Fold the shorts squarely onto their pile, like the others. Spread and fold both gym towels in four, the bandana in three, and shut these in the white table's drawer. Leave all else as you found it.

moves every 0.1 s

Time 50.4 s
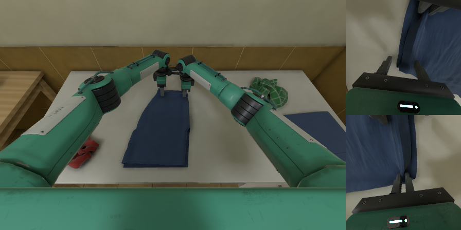C555 R523672404500600500500500600011e571604324 L491669411500600500500500400065e450590329 E500554

hold
hold
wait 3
L499498497
hold
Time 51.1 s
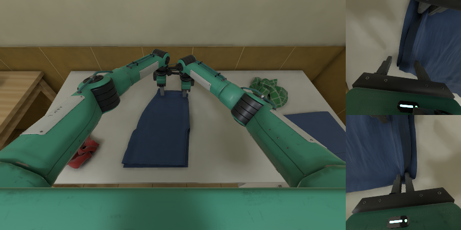C555 R523672404500600500500500600011e570604324 L491668411500600500500500400065e449590330 E500554

hold
hold
L501500496498500500505
L500500494497500500500
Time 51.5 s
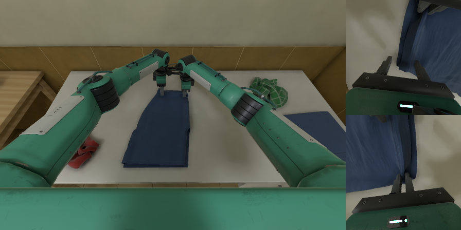C555 R523672404500600500500500600011e571604325 L491669410500600499500499400066e450590330 E500554

L500501494497500500500
L499503494497500500500
L500504495496500500500
L500504495497500500500
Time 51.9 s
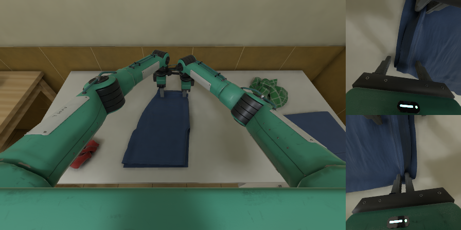C555 R523672404500600500500500600011e571604325 L491670409500600494500494400070e456590329 E500554

L501505495498500500500
L498507495
hold
L498501495
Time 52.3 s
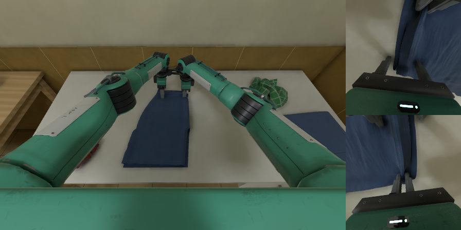C555 R523672404500600500500500600011e570604325 L491673409500600492500492400070e462590328 E500554

hold
hold
L498500494499500500497
L498500493
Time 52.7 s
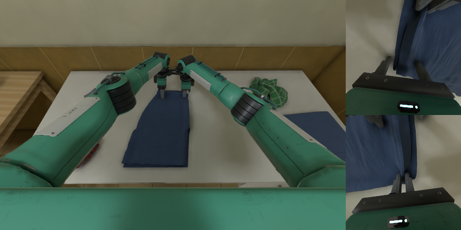C555 R523672405500600500500500600011e570604325 L491673409500600492500492400067e463590328 E500554

L498501492499500500497
L498501491
L499501491498499500497
L499501491
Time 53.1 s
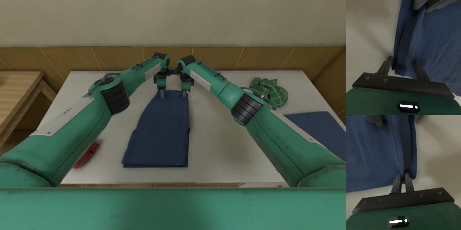C555 R523672404500600500500500600011e571604325 L491673408500600492500492400062e458591328 E500554

L499501491498500500497
L498501491
L499501492497500500497
L499501492
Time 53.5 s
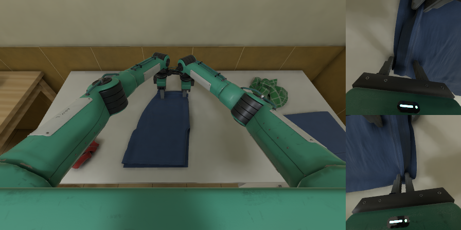C555 R523672404500600500500500600011e571604325 L491673407500600490500490400057e457591329 E500554

L499501491498500500497
L499501491498500500500
L498501492497500500497
L499501492
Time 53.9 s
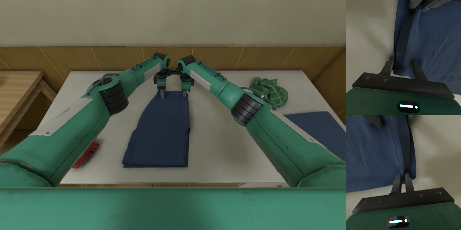C555 R523672404500600500500500600011e571604325 L491673406500599489500489401052e457592329 E500554

L499501492498500500497
L499501492498500500500
L499501493497500500497
L499501492
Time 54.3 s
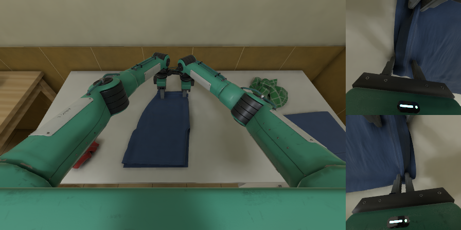C555 R523672404500600500500500600011e571604325 L491673405500599487500487401047e458591328 E500554

L499501492498500500497
L499501492498500500500
L499501493498500500497
L499501492497500500500
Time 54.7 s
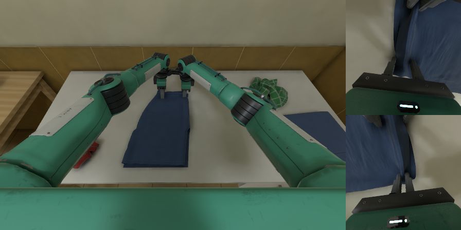C555 R523672404500600500500500600011e570604325 L491673404500599486500486401042e457592328 E500554

L499501493498500500497
hold
L499502494499500500497
hold
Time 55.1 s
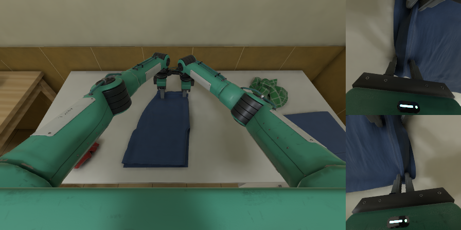C555 R523672404500600500500500600011e571604325 L491673404500599485500485401037e459591328 E500554

L499501494499500500497
hold
L499501495499500500497
hold
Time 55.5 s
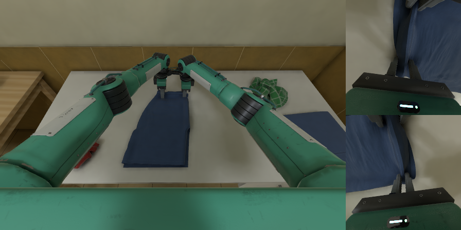C555 R523672404500600500500500600011e571604325 L491673404500599485500485401031e460591328 E500554

L499501495500500500497
hold
L498501496500500500497
hold
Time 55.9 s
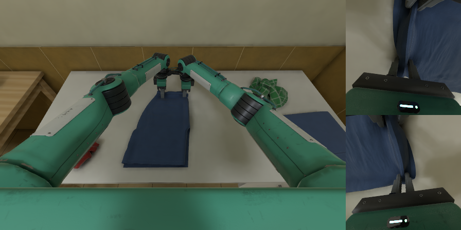C555 R523672404500600500500500600011e570604325 L491673404500599485500485401026e458592328 E500554

L499501496500500500497
hold
L498501497500500500497
hold
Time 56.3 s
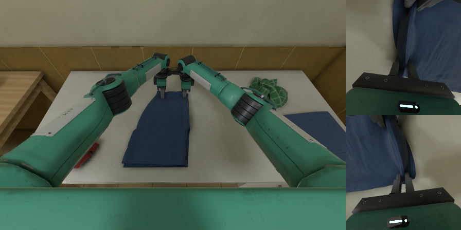C555 R523672405500600500500500600011e570604325 L491673403500599484500484401022e459591328 E500554

L498501498500499500497
hold
L499501497501500500497
hold
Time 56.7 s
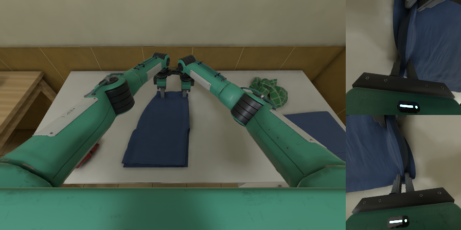C555 R523672405500600500500500600011e570604325 L491673404500599483500483401018e460591328 E500554

hold
L498501497501500501493
L498501497502500501500
L498502497502500500495
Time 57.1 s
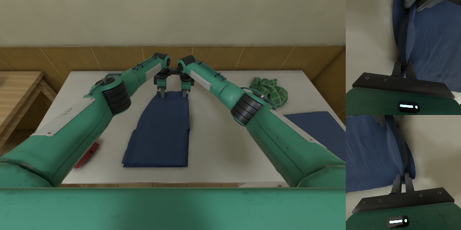C555 R523672405500600500500500600011e570604325 L491672403500599484500484401013e457592329 E500554

L498501497502500500500
L498501497502500500500
L498501496502500500500
L498501496502500500496e492500501
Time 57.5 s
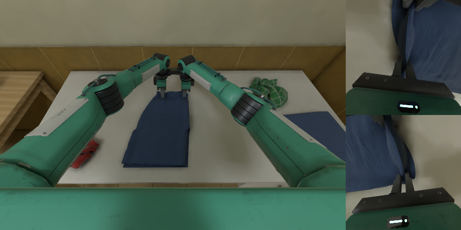C555 R523672404500600500500500600011e570604325 L491672402500599487500487401012e451593329 E500554

hold
L498501498501500500500
hold
hold
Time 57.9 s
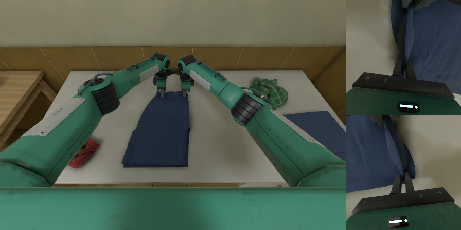C555 R523672404500600500500500600011e570604325 L491672402500599488500488401011e449592329 E500554

R501490494 L498490494503499500500
R501479489 L498479489506499501500
R500474485 L498473485507500500496
R500473483 L499471484507500500504
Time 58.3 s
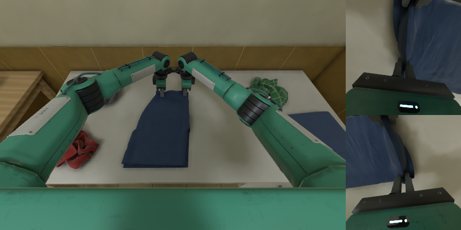C555 R523665400500600500500500600011e577604323 L491666398500600495500495400010e434591329 E500554

R501475483 L499473483505500500500
R501477483 L500475482503500500500e478488500
R500478481e514497499 L500476481e481489500
R501478479 L499476479
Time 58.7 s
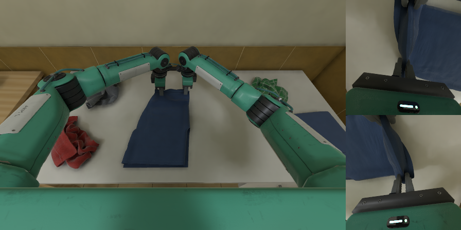C555 R523655393500600500500500600011e585604323 L491655391500600500501500400010e422587328 E500554

R501478477 L499477477
R500480475 L500479476
R500482474 L500481475
R501484474 L500484475
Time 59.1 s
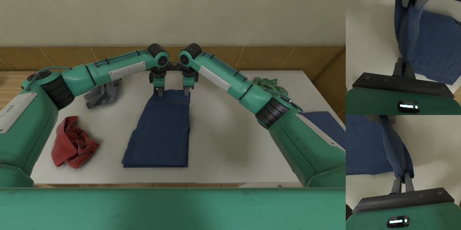C555 R523646383500600500500500600011e592605321 L491646381500600500500500400010e415584327 E500554

R501487474 L499487474500500500500
R500489473 L500489473
R500491472e514494498 L500490472e489497497
R500492471e519484502 L500492472e489496496
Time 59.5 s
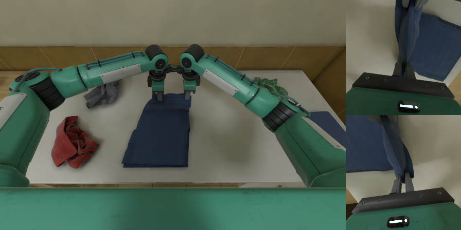C555 R523641372500600500500500600011e598605319 L491641369500600500501500400010e409583325 E500554

R501492471e518485501 L500493471
R501493470e514492499 L500493470
R500495469e514490499 L499494469
R500496469e513490499 L500495469
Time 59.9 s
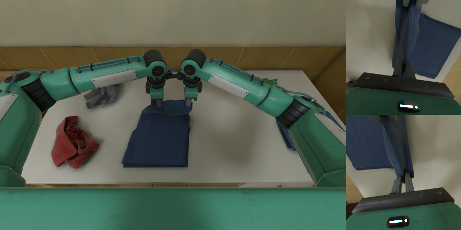C555 R523639359500600500500500600011e606600318 L491638356500600500501500400010e404583323 E500554

R501497470 L500497470
R500499470 L500500471
R500502471e509495498 L500502471
R500503471e509490500 L500503470
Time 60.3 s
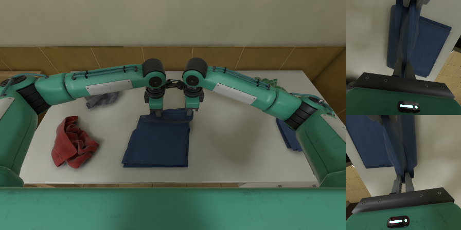C555 R523639346500600500500500600011e610599317 L491638344500600500501500400010e401585322 E500554

R500505470 L499505470
R500507469 L499507470
R500508470 L500508470
R501509472 L500508471
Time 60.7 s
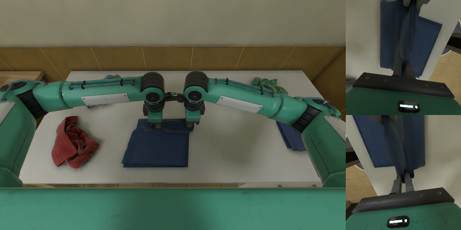C555 R523642333500600500500500600011e613600315 L491642331500600500500500400010e399588320 E500554

R501510472 L500509472
R500510473 L500510473501500500500
R500511474 L500512474
R500514474 L500514475
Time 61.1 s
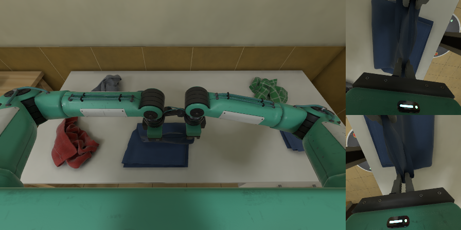C555 R523646322500600500500500600011e615605312 L491647319500600501501501400010e398593318 E500554

R500516475 L500515475
R500517475 L500517475
R500518476 L500519477
R500519478 L500520478
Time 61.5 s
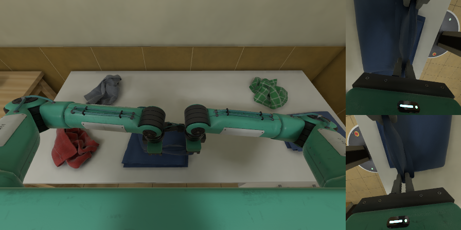C555 R523654311500600500500500600011e615610308 L491654309500600500500500400010e398599315 E500554

R500520479 L500520479
R500521481 L500520480
R500523482 L500522482
R500522483 L500521484e501510495
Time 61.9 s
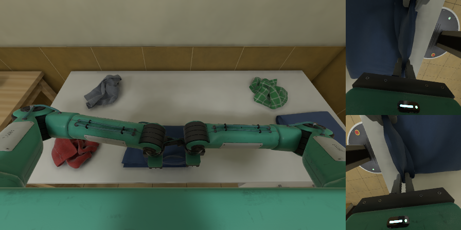C555 R523664303500600500500500600011e616616303 L491664301500600500500500400010e399606312 E500554

R501513490 L500513490
R501504496 L500504496
hold
hold
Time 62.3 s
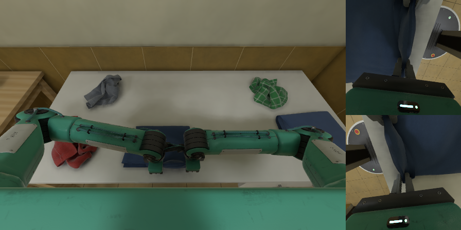C555 R523668301500600500500500600011e616618301 L491668298500600500500500400010e399607311 E500554

R500500499500500500540 L499499499500500500540
R500499499500500500540 L499499499500500500540
R500499499500500500540 L500499499500500500539
R500499500500500500528
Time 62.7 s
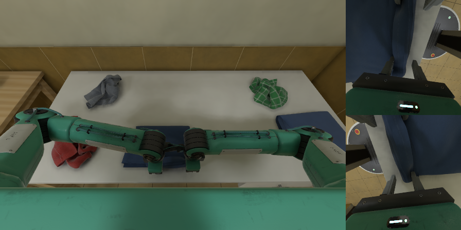C555 R523667301500600500500500600051e616618301 L491667298500600500500500400050e399607311 E500554

hold
hold
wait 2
R500500498 L500500498
R500502493 L500503494
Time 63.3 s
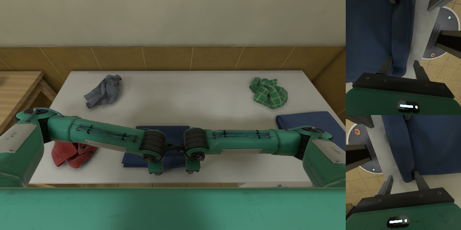C555 R523668301500600500500500600060e616618301 L491668298500600500500500400060e399607311 E500554

R500504486 L500504487
R500503478 L500502478
R500499473 L500498474
R500491479 L500491479
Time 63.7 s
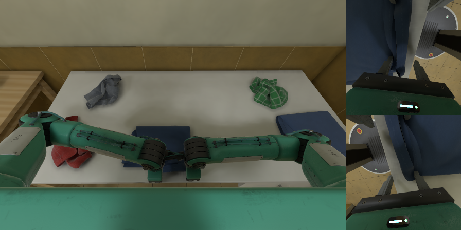C555 R524669292500600500500500600060e616621299 L491668290500600500500500400060e400610310 E500554

R500483489 L500484489
R500478497 L500479496
R500476501 L499476501
R500477507 L499476507
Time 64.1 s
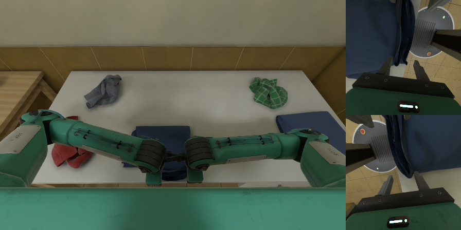C555 R524660290500600500500500600060e615619301 L491660288500600500500500400060e401608311 E500554

R500478512e498485514 L498478513
R500480517e500477519 L496481517
R499483520e501473519 L495483520
R500489520499500500500e502478513 L494488520499500500500
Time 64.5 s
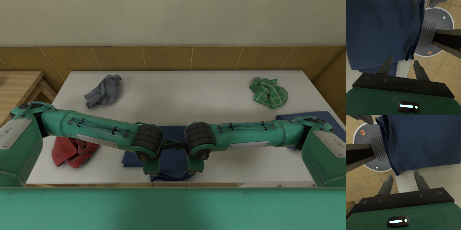C555 R523651297500600500500500600060e614611308 L489651295500600500500500400060e399602314 E500554

R500493519 L493493518
R500495518498500500500 L491495518499500500500
R499496518498500500500 L490496519498500500500
R499497518498500500500 L489497519497500500500
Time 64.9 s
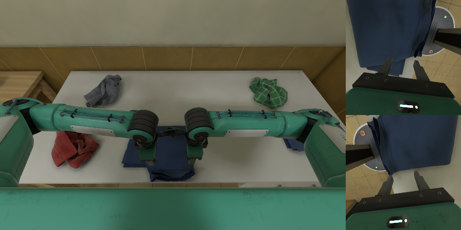C555 R523649306500600497500503600060e615606311 L486649304500600498500498400060e393597313 E500554

R499498518497500500500 L489497520497500500500
R499498518 L488498521498500500500
R499497519498500500500 L488498521498500500500
R499498519497500500500 L488498520497500500500
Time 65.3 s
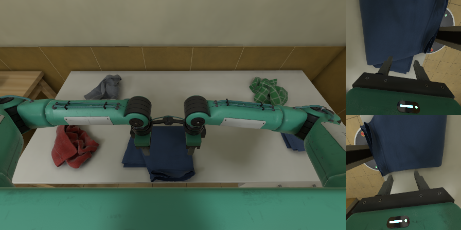C555 R523648315500600493500507600060e615604312 L481648313500600493500493400060e388593311 E500554

R499498519498500500500 L489498521497500500500
R500498519498500500500 L489498521498500500500
R500499519498500500500 L489498520498500500500
R499500519497500500500 L490499520497500500500e497491501
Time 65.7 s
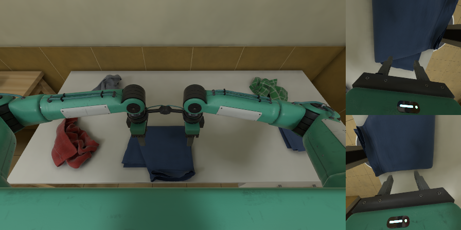C555 R523648323500599489500511599060e614602314 L476648323500599489500489401060e384590309 E500554

R499500519497500500500 L491500520497500500500e500493502
R499502519496500500500 L491502519497500500500
R499504519496500500500 L491504519496500500500
R499506518496500500500 L492506519496500500500
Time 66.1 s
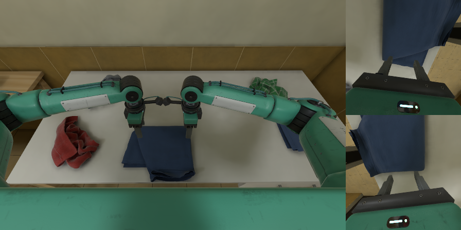C555 R522649332500598483500517598060e611601316 L471649332500599483500483401060e384588310 E500554

R499507519497500500500 L493507519496500500500
R499509519497500500500 L493509519496500501500
R499510519496500500500 L493510519496500501500
R499511520496500500500 L493510519497500500500
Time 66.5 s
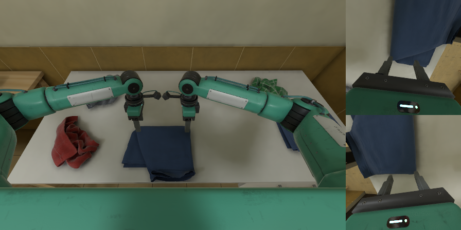C555 R521654341500597477499523597060e607602317 L468654341500597476500476403060e386589311 E500554

R499510518497500500500 L493510518497500500500
R499506510498500500500 L496506510498500500500
hold
R501499499
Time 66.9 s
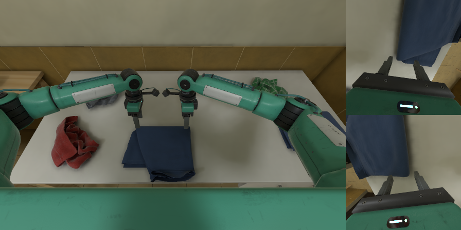C555 R521657346500596473499527596060e604602318 L466657346500596473500473404060e388590311 E500554

hold
hold
hold
L500500501
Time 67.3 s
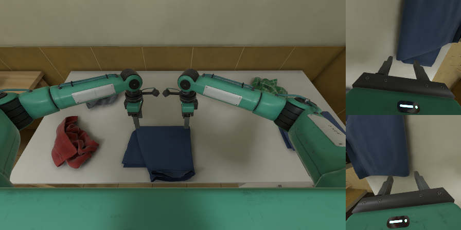C555 R521657346500596473499527596060e604602318 L466657346500596474500474404060e388590311 E500554

L501500501
R501499499
hold
hold
hold
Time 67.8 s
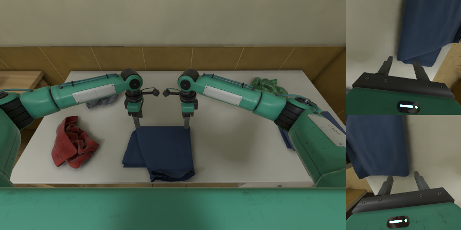C555 R521657346500596473499527596060e604602318 L466657346500596474500474404060e388590312 E500554

R499505498502500500493 L501504498501500500493
R498510497503500500500 L501509498503500500500
R498511496503500500500 L501511498504500500493
R498511497503500500493 L501511498503500500500
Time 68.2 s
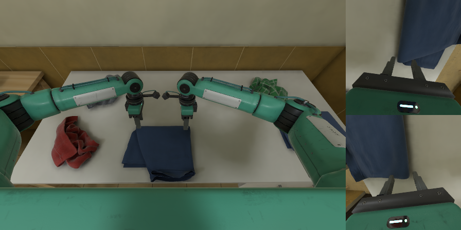C555 R521660345501597476499524597053e604604317 L467660346500597477500477403046e388592311 E500554

R499511497504500500500 L501511498503500500500
R499511497504500500500 L502511498504500500500
R500511497 L501511497
R500511497 L500511497
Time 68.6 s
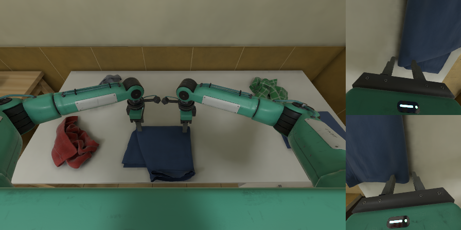C555 R520666345501598481499519598046e604606316 L467665345500598481500481402046e387594310 E500554

R500511497 L501511498501500500497
R500511498501500501497 L501512498501500500497e503503501
R501511499 L500512498500500500500
R501511499 L500510499
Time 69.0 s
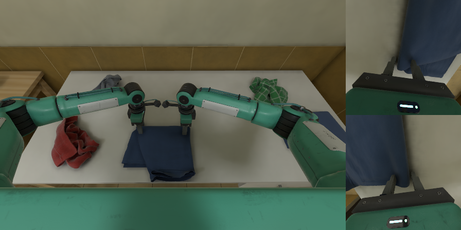C555 R520671344500598481499519598043e604608315 L467671345500598481500481402043e388596310 E500554

R500507499 L500506499
hold
hold
hold
hold
